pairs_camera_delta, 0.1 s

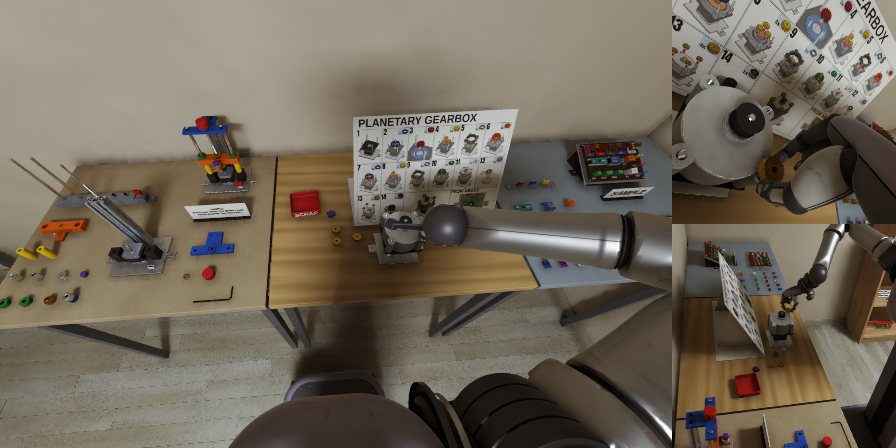R 209 25 633, -1 56 83, 44 -74 51, 11, tips 13 23 104, 13 55 105, 5 36 59, -9 34 52. Base. Camera 669, 0 -55 -83

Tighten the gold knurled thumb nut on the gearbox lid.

position x=+0 y=-1 z=+0 rotation rx=+0.6 ry=+21.4 rz=+31.3 grip=-11 thumb thumb_x=+1 thumb_y=+10 thumb_z=-2 index index_x=+1 index_y=-9 index_z=-3 middle middle_x=+0 middle_y=+0 middle_z=-3 ring ring_x=+0 ring_y=+0 ring_z=-1
